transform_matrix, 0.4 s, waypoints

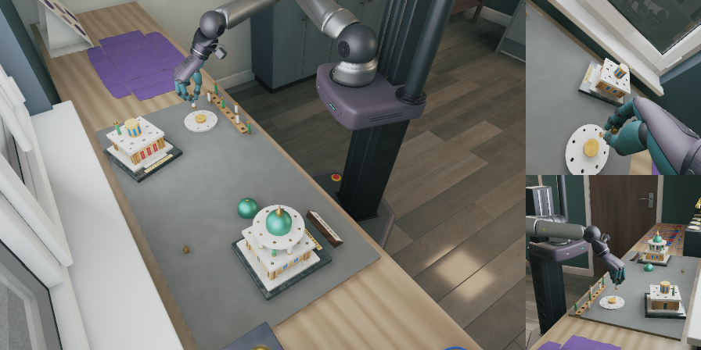R 564 -113 126, -3 -2 -100, 96 27 -4, 2, tips 16 37 124, 24 53 125, 6 55 125, -10 41 61, -22 41 55. Base. Camera 603 901 798, -18 -66 -73, -96 27 -1
matrix: -0.273 0.961 -0.032 0.564 0.962 0.273 -0.018 -0.113 -0.008 -0.036 -0.999 0.126; gripper: 0.002; thumb: 0.016 0.037 0.124; index: 0.024 0.053 0.125; middle: 0.006 0.055 0.125; ring: -0.010 0.041 0.061; little: -0.022 0.041 0.055
base: 0.000 0.000 0.000

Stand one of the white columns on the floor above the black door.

matrix: -0.059 0.997 -0.041 0.668 0.998 0.058 -0.038 -0.087 -0.036 -0.043 -0.998 0.151; gripper: 0.000; thumb: 0.015 0.042 0.123; index: 0.023 0.051 0.124; middle: 0.006 0.052 0.124; ring: -0.010 0.042 0.060; little: -0.021 0.041 0.055
